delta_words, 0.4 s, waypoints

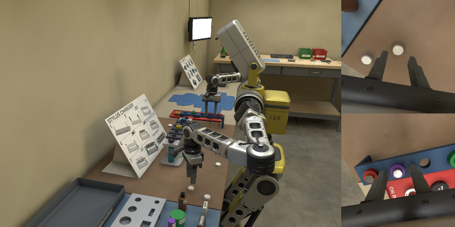R 255 611 1669, 0 100 0, -96 0 27, 45. L 85 646 983, 0 100 0, -25 0 97, 40. Base. Camera 707, 0 35 94, 100 0 0

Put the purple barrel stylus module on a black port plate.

R down 8 tipaway 0 B500500500
